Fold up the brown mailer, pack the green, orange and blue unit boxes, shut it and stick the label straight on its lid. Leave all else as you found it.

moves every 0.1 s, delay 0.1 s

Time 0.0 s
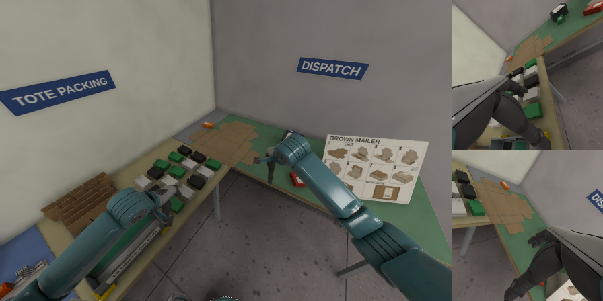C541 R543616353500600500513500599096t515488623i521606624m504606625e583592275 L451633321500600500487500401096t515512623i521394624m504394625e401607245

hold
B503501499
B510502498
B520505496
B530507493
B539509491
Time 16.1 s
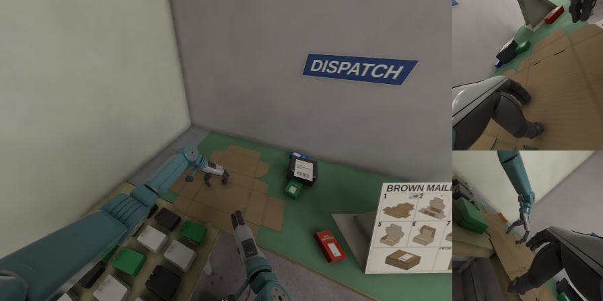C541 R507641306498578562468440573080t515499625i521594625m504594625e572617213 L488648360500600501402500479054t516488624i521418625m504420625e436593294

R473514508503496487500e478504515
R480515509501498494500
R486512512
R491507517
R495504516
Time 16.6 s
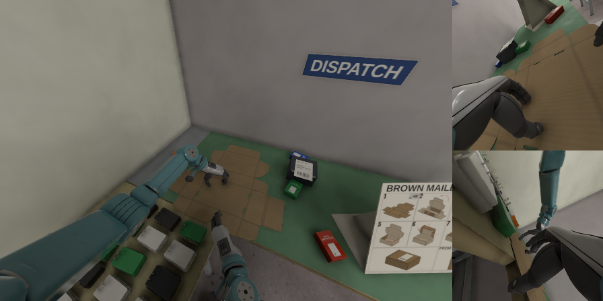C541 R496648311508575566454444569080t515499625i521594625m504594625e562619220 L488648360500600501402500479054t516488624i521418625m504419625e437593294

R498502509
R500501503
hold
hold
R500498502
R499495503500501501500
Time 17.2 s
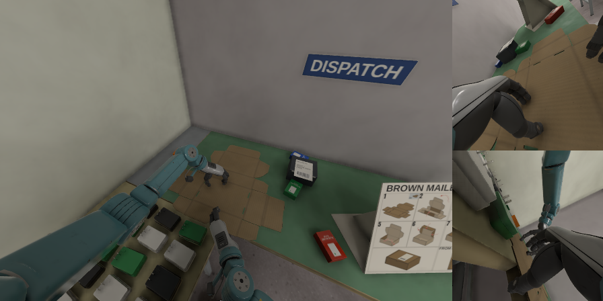C541 R495648314508575566454444569080t515499625i521594625m504594625e561619222 L488648360500600501402500479054t516488624i521418625m504419625e437593294

R500491504499501503500
R501488504497501505500
R504486505496502507500
R505485507496503509500
R508484509494503512500t499503500
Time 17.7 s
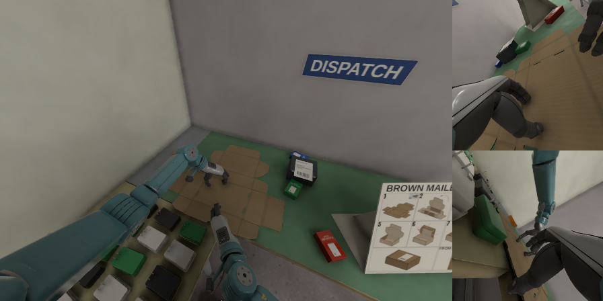C541 R496643315503578562461443573082t517497624i521594625m504594625e562619222 L488648360500600501402500479054t516488624i521418625m504419625e437593294

R510482511492504515500t498504500
R511483513491505517500t497506500
R512485515491505518500
R513487517490505518500t496507500e510499514
R514489519490504518500
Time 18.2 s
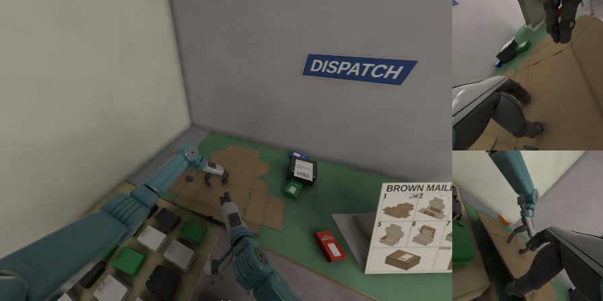C541 R501635321483585550485447583083t516496624i521594625m504594625e565618226 L488648360500600501402501479054t516487624i521418625m504419625e437593294

R515491521491505518500t497507501
R515494522491505518500
R515498523491505518500t498506501e518495521
R517502525491505518500t498507501e521493523
R517507526491504517500
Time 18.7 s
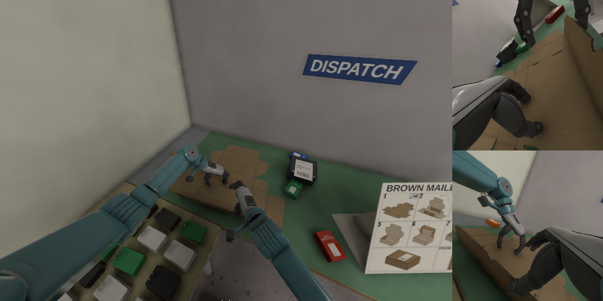C541 R507631331458582539508461592081t515498624i521594625m504594625e572616236 L488648360500600501402501479053t516486624i521417625m504419625e437593294

R516510525491504515500t498507501
R515513524492504514500
R514516522493504513500
R510512515496503508500
hold
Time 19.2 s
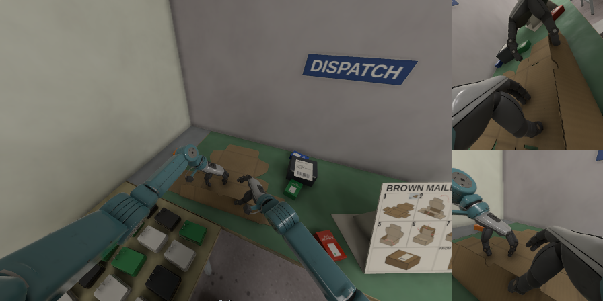C541 R514635342439573531523479595079t515500625i521594625m504594625e575614242 L488648360500600501402501479053t516486624i521417625m504419625e437593294

hold
Rt498505500
R501504502t499502500i500497500m500497500
R503504506500499499500t500499500i500491500m500492500 L497513497
R505502507500498499500i500488500m500488500
R508487495i500488500m500488500
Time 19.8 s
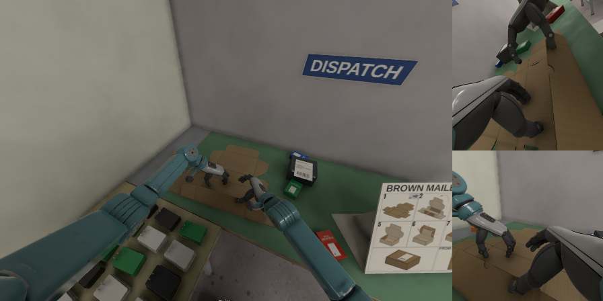C541 R515635344438572530523480595077t516497624i521588625m504589625e577613244 L488648361500600501402501479053t516486624i521417625m504419625e437593294

R513474480500500501500t498502500i500488500m500488500
R522480468500504506500i500496500m500496500
R531493463501508510500t499511501i500497500
R535502461501510512500t500513500i500497499m500499499
R535506461501511512500t500502500i500498500m500497500e513496439
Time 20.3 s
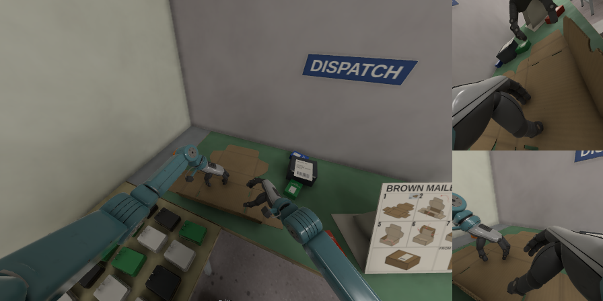C541 R526626330433565536532481593060t515502625i521577625m504578625e585614224 L488648360500600501402501479053t516486624i521417625m504419625e437593294

R534512462501510512500t500502499i500496500m500495500e510492441
R531519466501508510500t500505500
R522531475500505506500t500512500m500497500
R513539484500502502500t500513500
R506529492t500507500i500496500m500497500
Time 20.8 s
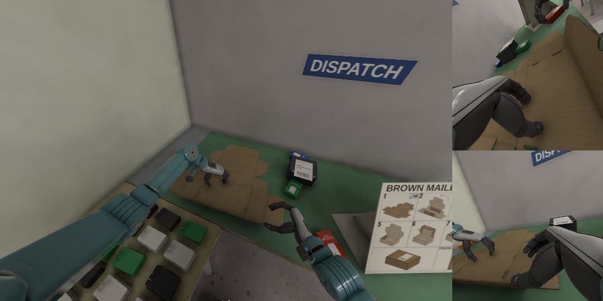C541 R541636313429553547547486587044t515513625i521572625m504573625e588610201 L488648360500600501402501479053t516486624i521417625m504419625e437593294

R502513497t501521496i500485497m500492498
Rt500503500i500501500m499500500
Rt500509499i500498500m500499500
Rt499494501i500509501m500504501
hold
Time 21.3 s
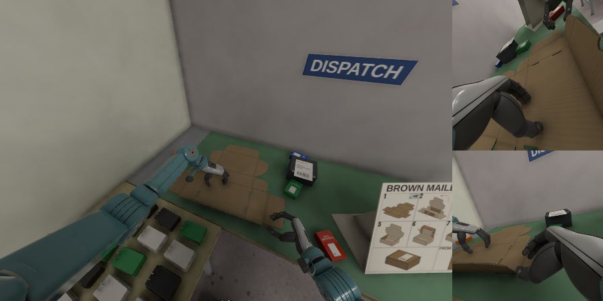C541 R542641311429553547547486587027t515527624i521567625m504570625e588610200 L488648360500600501402501479053t516486624i521417625m504419625e437593294

hold
hold
R488509505500499500500
R477516509
R476511515500498500500
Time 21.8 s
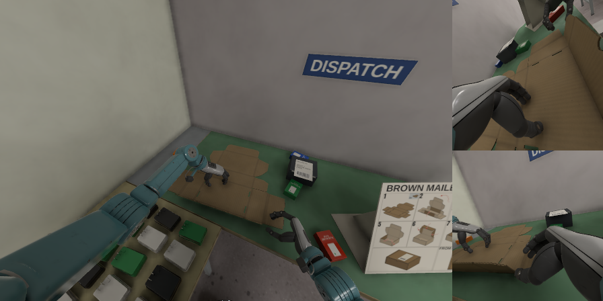C541 R538644312429553546546486587035t515522624i521572625m504571625e583612202 L488648360500600501402501479053t516486624i521417625m504419625e436593294

R481502520500497500500
R491495524500495499500
R499491526500493498500
R498490527500492498500
R492491527500492498500
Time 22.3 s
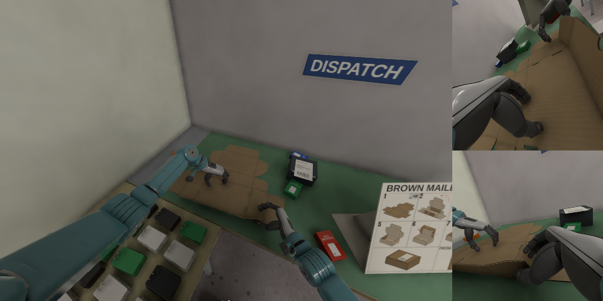C541 R532643323426554540538485591037t514520624i521572625m504572625e589613218 L488648360500600501402501479053t516486624i521417625m504419625e436593294

R486492524500491497500t501502500
R481493520500491497500
R476494514500492498500
R473495508500492498500t502503500
R472499502500493497500
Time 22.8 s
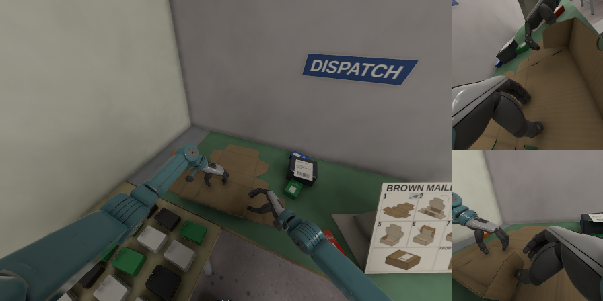C541 R522639333423557528523483596036t514521624i521572625m504572625e592610236 L488648360500600501402501479053t516486624i521417625m504419625e436593294

R472503498499493497500
R473508495499493498500
R477510493500494498500t502500501
R486507495500496499500t501499501
Rt501498501
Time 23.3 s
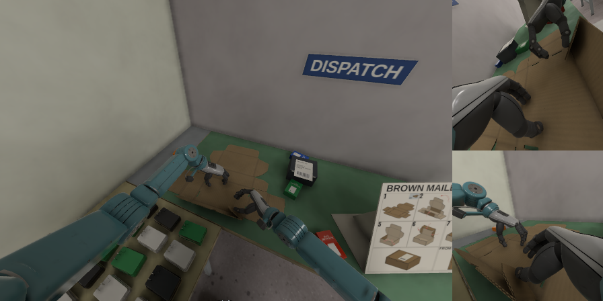C541 R509641330423560519510482598033t516524624i521572625m504572625e588611240 L488648360500600501402501479053t516486624i521417625m504419625e437593294

R500502501
Rt500498500
Rt499498500
Rt499498500
R502499503t498495499i500502500m500502500
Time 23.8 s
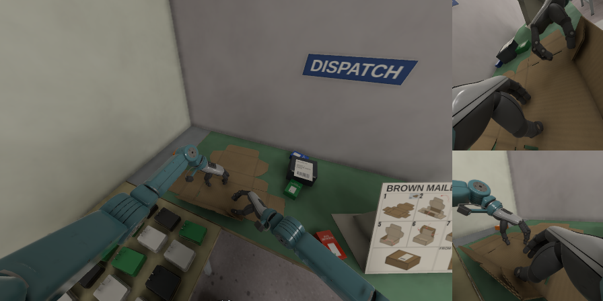C541 R509642330422560518509483598034t517523625i521572625m504572625e588610241 L488648360500600501402501479053t516486624i521417625m504419625e437593294

R514493517t498489499i500507500m500508500e513489515
R528487530499502498500t498485499i500510500m500510500e521480526
R534489533497507491500t499489500e513485521
R534496529494512483500t500496500m500504500e500496512
R532500524492515479500t501501500
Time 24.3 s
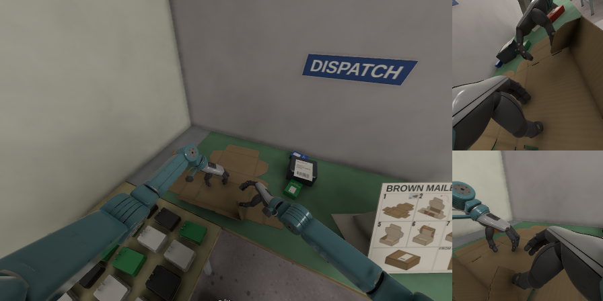C541 R520638341429568521515484598058t514509624i521582625m504581625e593605249 L488648360500600501402501479053t516486624i521417625m504419625e436593294

R531502521492516477500
R530503520492517477500
R529505519492517476500
R529505520492517476500
R529506521492517476500
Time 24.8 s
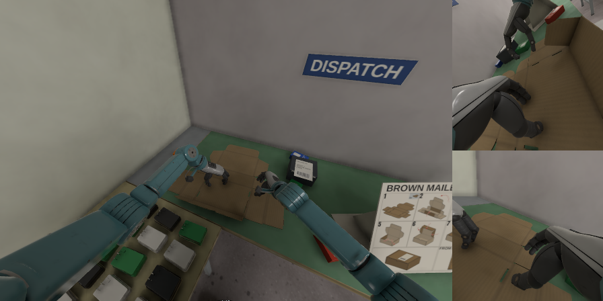C541 R539640352471593525538488592057t515511624i521582625m504582625e584604259 L488648360500600501402501479053t516486624i521417625m504419625e436593294

R528506521492517477500
R527507520492516477500
R522511517494513480500
R515515514495510485500
R504512510497506492500
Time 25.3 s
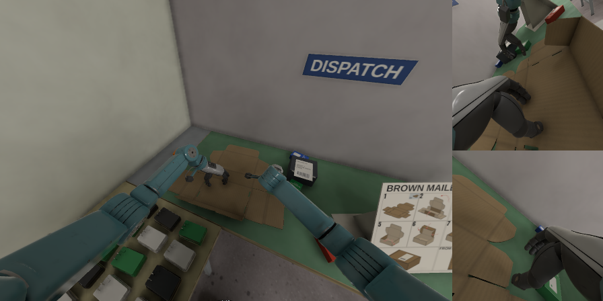C541 R554644361515598514556480580057t515511624i521582625m504582625e570598272 L488648360500600501402501479053t516486624i521417625m504419625e437593294

R494507506500502498500
R494505502505498506500
R498503500510496513500e523510483
R501503499512495517500t504499501
R501503499512495517500t505499501
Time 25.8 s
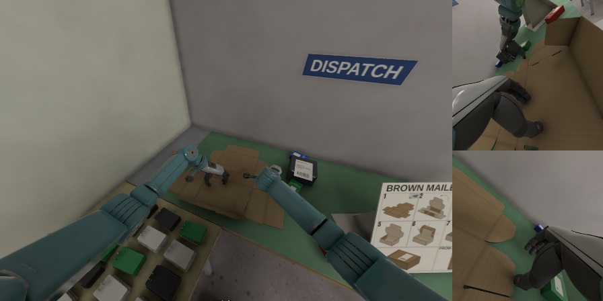C541 R554647363507597521558478579055t511512624i521582625m504582625e575600269 L488648361500600501402501479053t516486624i521417625m504419625e436593294

R501503498513495517500t506499501
R501504499513496517500t508499501
R501505499513496518500
R500506499512495518500t510499501
R499505500512496518500
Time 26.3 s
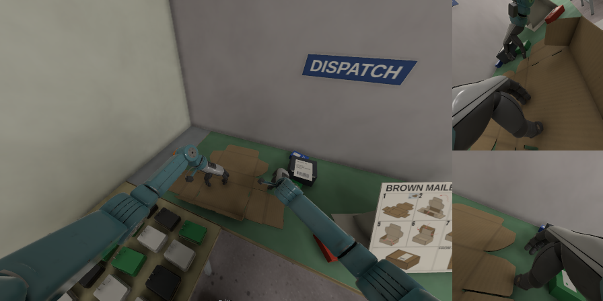C541 R555646363476588541558479579055t511512624i521582625m504582625e586605257 L488648361500600501402501479053t516486624i521417625m504419625e436593294

R498504501510497519500t511498501
R497500503506497519500t511498500
R495493504501497518500t511497500
R489486507497495514500t511496500
R482482510494492508500t509495500e515479521
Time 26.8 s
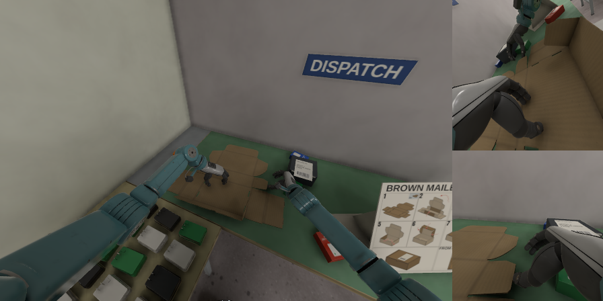C541 R554644363448572546558490581053t515514624i521582625m504582625e592603255 L488648361500600501402500479054t516488624i521418625m504420625e436593294

R474482513494490502500
R471484514495490496500t503495500
R467488514495493490500t500497500
R465493514495497485500t499498500
R464501513496500482500t497500500
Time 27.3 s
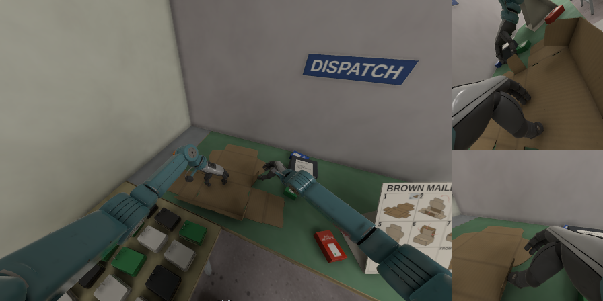C541 R540636369447579530545496589058t522509624i521582625m504582625e587594270 L488648360500600501402500479054t516488624i521418625m504420625e436593294

R465509513497501482500t496500500e459493525
R468517512498502483500t496501500
R474521510499502484500t497501500
R484515505499501490500t497502500
hold
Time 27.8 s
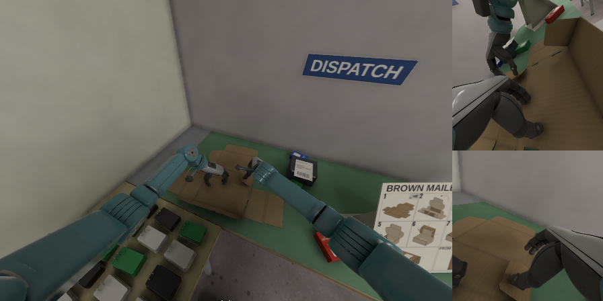C541 R524643374474593527544486589058t516509624i521582625m504582625e567592279 L488648360500600501402501479054t516488624i521418625m504420625e437593294

R501502501t499502500
R501502501
Rt499502500
Re495506495
Re489512491
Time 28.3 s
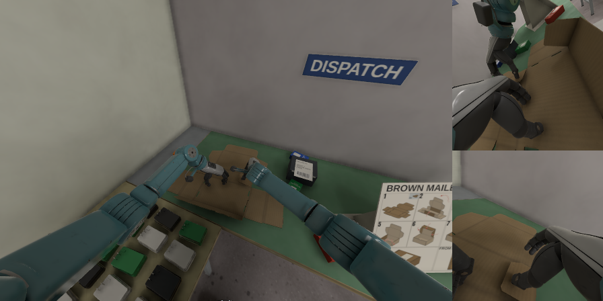C541 R524643374475593527544486589056t515511624i521582625m504582625e566592278 L488648360500600501402500479054t516488624i521418625m504420625e437593294

Re485513489
Re484512489
Re482511490
Re481509490
Rt501500500e480508490
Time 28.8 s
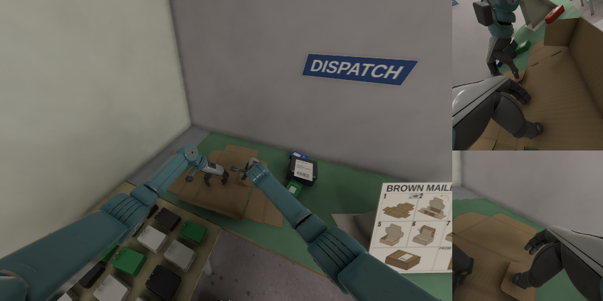C541 R524643374475593527544486589055t514512624i521582625m504582625e557598273 L488648360500600501402500479054t516488624i521418625m504420625e437593294

Re479506491
Rt501499500e479504492
hold
hold
hold
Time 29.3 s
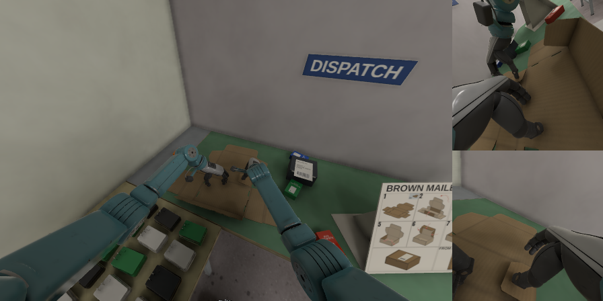C541 R524644374475593527544486589055t515512624i521582625m504582625e549600270 L488648360500600501402501479054t516488624i521418625m504420625e437593294

R506484500e509503499
R512467497e521504499
R518464493e532503499
R522471488500500500500e538502497 L498510496
R527483482e543504491 L498493494499500500500
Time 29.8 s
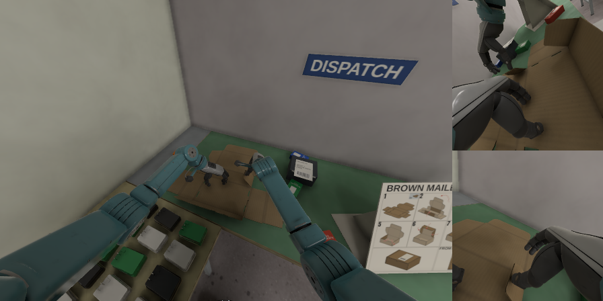C541 R530631371475593527544486589056t515512624i521582625m504582625e562602269 L488648360500600501402500479054t516488624i521418625m504420625e436593294

R530493476500500501500e546506484 L498475490499497499500
R529499469500499504500e542510475 L501467482501489495500t500501500m500499500
R525503464500499507500e535513466 L504473471502482492500
R521505462501499509500 L505482465502478490500
R519506461501499510500 L506487465503476489500e487530450
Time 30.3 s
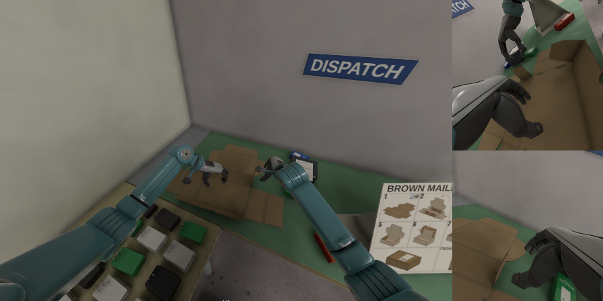C541 R544628355469591528544488589056t515512624i521582625m504582625e582607254 L489636350508600503408508461055t515488624i521418625m504418625e425603280

R518506460501498511500 L507489464503475488500e495529446
R518506460501498511500 L507489464502476488500e502525445
R518507461501498511500 L507489465502476489500
R518507461501499511500 L507489465502476489500e511517444
R518506460501499511500 L507490465502476489500e509511445
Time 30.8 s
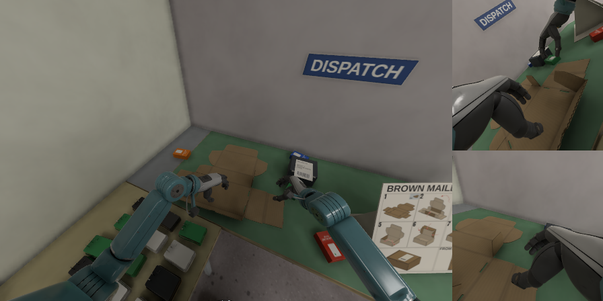C541 R553631334450582529543494590056t515512624i521582625m504582625e597609229 L493630332525596515438528426055t515488624i521418625m504418625e427616250

R517506460502498511500 L505492464502477490500e507506446
R517506462502498511500 L501502463502482493500e496500450
R515506465501499510500 L496513466502489496500e490496454
R509504478500499506500 L496513478501495498500
R504502491 L498507491
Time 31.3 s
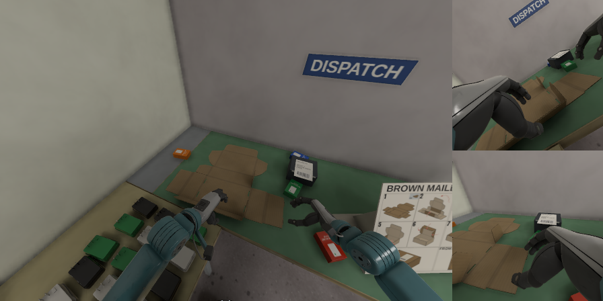C541 R562633314435570530542500591056t515512624i521582625m504582625e608600208 L494630314531591528469537413055t515488624i521418625m504418625e426616225

hold
R500501500500500500500 L500501500
hold
hold
hold
